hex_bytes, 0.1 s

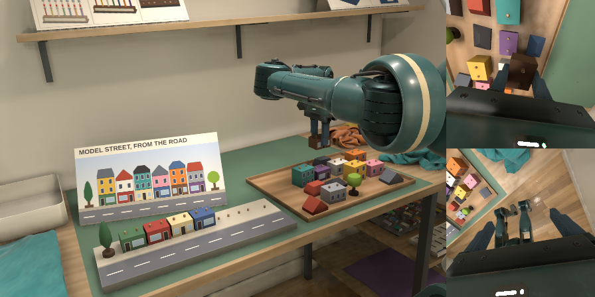R 722 192 1034, -12 99 -1, 99 12 4, 110. L 291 387 1157, 0 100 1, -40 -1 92, 43. Base. Camera 1290, -2 32 95, 100 7 0

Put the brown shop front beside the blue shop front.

8008008008008008000009247967EC800800800B3A800800800
